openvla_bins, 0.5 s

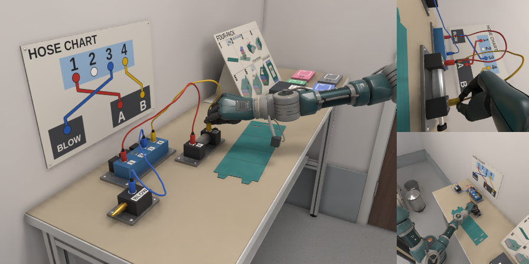R 37 -31 1028, -61 26 75, -79 -24 -56, 0, tips 14 38 124, 16 58 126, 6 45 63, -10 43 56, -22 42 51. Base. Camera 488, 0 -90 -43

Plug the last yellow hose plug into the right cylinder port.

128 127 128 128 128 128 0 127 119 133 126 136 134 128 128 127 128 128 128 128 128 128 128 128 128
